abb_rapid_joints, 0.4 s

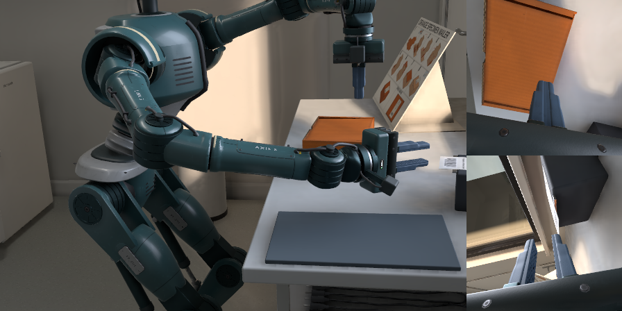R joints 64 52 -74 69 1 25 -17, 683 -263 932, 76 65 -5, -4 -3 -100, 22. L joints 110 4 -102 59 -68 90 -35, 539 -3 991, 2 -1 -100, 100 3 2, 0. Torso joints 310. Base. Camera 693 -1413 1296, -30 90 -30, 95 30 -5
T_ROB_R: MoveAbsJ [63.8,52.0,-73.8,69.4,1.2,25.2,-17.1], vmax, fine, tool0;
T_ROB_R: g_MoveTo 22.4;
T_ROB_L: MoveAbsJ [109.8,3.6,-102.3,59.3,-68.1,90.2,-34.7], vmax, fine, tool0;
T_ROB_L: g_MoveTo 0.0;
Set_torso [309.6];
Set_base [0.0,0.0,0.0];

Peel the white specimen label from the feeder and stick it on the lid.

T_ROB_R: MoveAbsJ [63.3,41.3,-72.8,56.8,0.3,27.2,-19.9], vmax, fine, tool0;
